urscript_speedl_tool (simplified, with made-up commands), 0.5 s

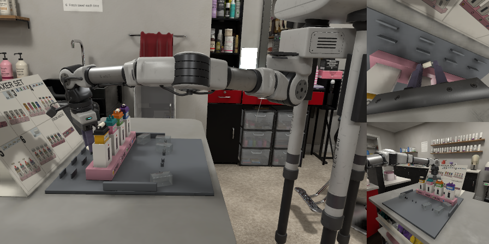R -291 317 847, 11 99 8, -58 0 81, 28. Base. Camera 379, 1 26 96, 100 -2 0

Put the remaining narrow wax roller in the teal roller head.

speedl(in_tool([-0.061, -0.067, -0.215, 0.00, 0.00, 0.00]), a=5)
rq_move(216)
set_base([0.000, 0.000, 0.000])
